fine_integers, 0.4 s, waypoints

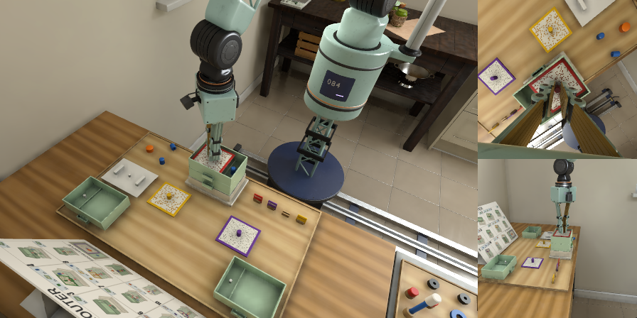R 791 -227 152, 0 0 -100, -71 -70 0, 13. Base. Camera 1316 78 784, -63 -26 -73, -47 88 9
79074,-22660,15210,-28959,12151,79,1257,0,0,0

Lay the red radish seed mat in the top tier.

79074,-22660,13010,-28953,12135,-62,798,1,1,0
